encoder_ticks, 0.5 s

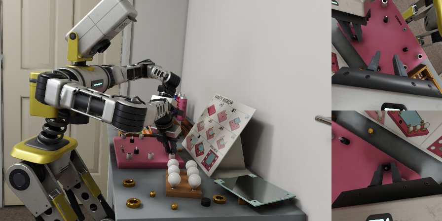R joints 82 21 -93 108 -110 61 25, 402 70 45, 19 44 -88, 92 -40 0, 22. L joints 111 66 -109 125 -58 70 -62, 312 166 120, -19 -44 -88, -92 40 0, 36. Torso joints 311. Base. Camera 573 -1149 430, -16 97 -18, 98 18 8
2984,2283,994,3280,795,2738,2328,22,3306,2802,805,3472,1383,2848,1344,36,311,0,0,2048

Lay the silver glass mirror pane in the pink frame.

3008,2284,1016,3288,826,2761,2327,36,3305,2846,807,3467,1384,2881,1308,36,311,0,0,2048
